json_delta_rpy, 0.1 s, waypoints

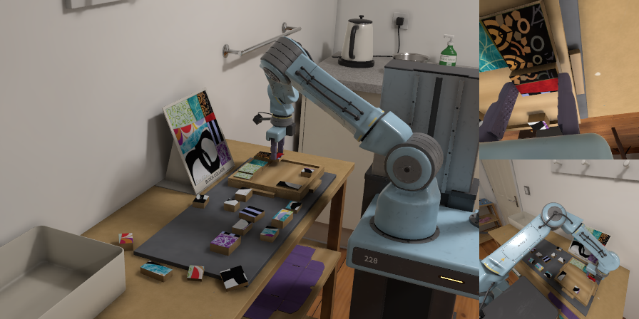R -266 -456 71, -1 0 -100, -100 0 1, 49. Camera 1424 166 757, -85 -38 -37, -42 91 3

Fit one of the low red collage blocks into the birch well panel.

{"arm": {"position": {"x": 0.1, "y": 0.0, "z": -5.1}, "rotation": {"roll": 0.1, "pitch": -0.4, "yaw": 0.4}, "grip": 0.55}}
